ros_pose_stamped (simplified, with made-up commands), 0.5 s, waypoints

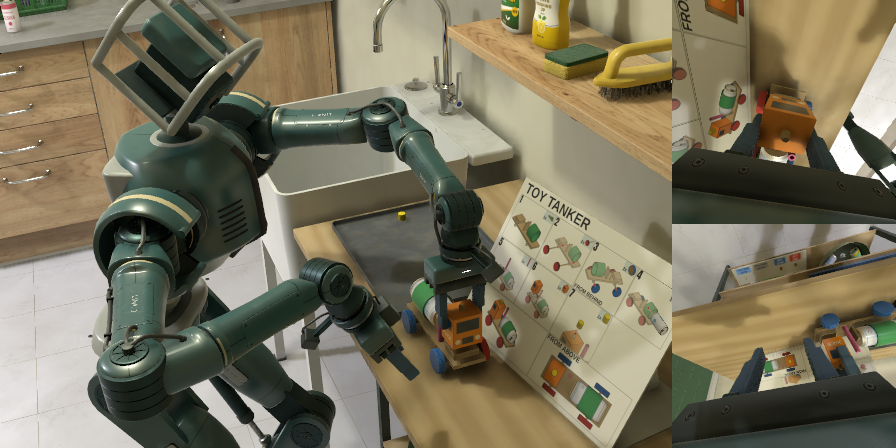R 446 -229 144, 45 28 -85, -52 85 1, 54. L 517 -51 105, 0 0 -100, -85 -52 0, 54. Base. Camera 652 -1309 1005, -23 84 -49, 97 22 -7
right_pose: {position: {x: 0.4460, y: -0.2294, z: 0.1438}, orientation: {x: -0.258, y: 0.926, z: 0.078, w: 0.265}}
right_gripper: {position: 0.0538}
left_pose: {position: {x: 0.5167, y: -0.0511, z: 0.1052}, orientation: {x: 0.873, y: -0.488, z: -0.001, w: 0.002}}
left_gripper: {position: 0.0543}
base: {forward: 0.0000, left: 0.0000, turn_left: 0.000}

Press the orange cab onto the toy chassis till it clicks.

right_pose: {position: {x: 0.4456, y: -0.2292, z: 0.1444}, orientation: {x: -0.258, y: 0.925, z: 0.085, w: 0.267}}
left_pose: {position: {x: 0.5167, y: -0.0511, z: 0.0872}, orientation: {x: 0.878, y: -0.479, z: 0.000, w: 0.001}}
left_gripper: {position: 0.0496}
base: {forward: -0.0005, left: -0.0002, turn_left: 0.001}
